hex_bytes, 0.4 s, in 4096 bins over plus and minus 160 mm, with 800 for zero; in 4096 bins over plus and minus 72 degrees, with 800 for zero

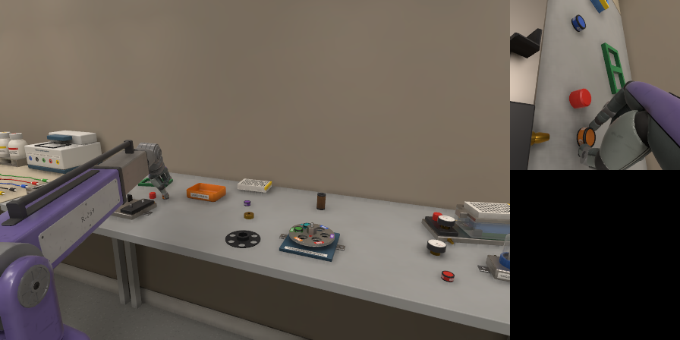R -349 412 1129, 34 92 19, -49 0 87, 7, tips 15 27 122, 16 63 122, 6 36 85, -9 31 77, -18 32 69. Base. Camera 431, 0 27 96, 100 0 0

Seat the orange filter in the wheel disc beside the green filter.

7117C46217FE8007F9FFF7FF8217F78047E17F98007E97C88027F67DC80A7F47D1800800800
